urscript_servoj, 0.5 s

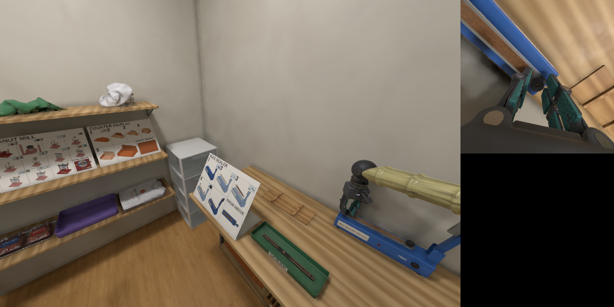R joints 102 30 67 75 102 76 -149, 912 -179 109, 3 -2 -100, -18 98 -3, 30. Torso joints 607. Camera 130 46 688, 78 45 -43, 50 -87 0
servoj([1.7848, 0.5314, 1.1715, 1.3167, 1.7881, 1.3334, -2.5957])
rq_move(187)
set_torso([0.607])

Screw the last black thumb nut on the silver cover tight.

servoj([1.8152, 0.5217, 1.1170, 1.3195, 1.8255, 1.2980, -2.1482])
rq_move(223)
set_torso([0.606])
